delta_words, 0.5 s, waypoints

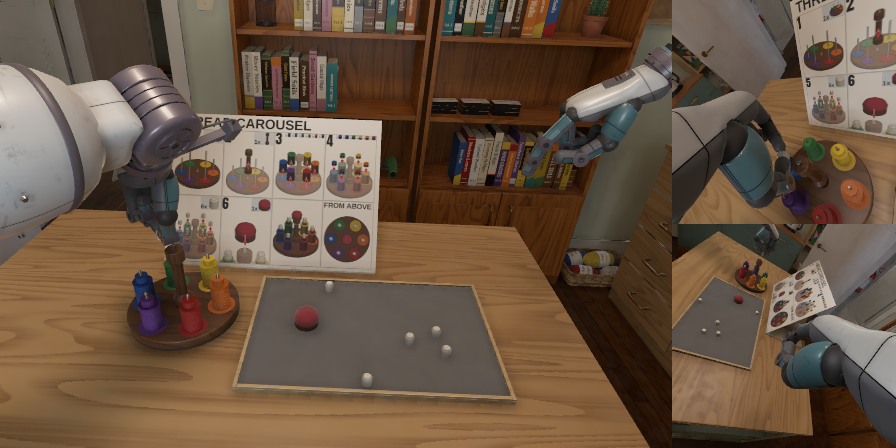R 400 279 664, 0 100 0, -95 0 30, 0, tips 44 96 117, 40 136 150, 8 50 80. L -264 374 587, 1 100 0, 70 0 -72, 1, tips 24 -42 133, 27 -72 135, 9 -56 79. Camera 530, 1 50 86, 100 -3 0

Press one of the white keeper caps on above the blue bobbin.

R right 0t500500500i500500500m500499500 L left 48 down 41 away 5 ccw 5 close 1t501495497i501506498m500500500
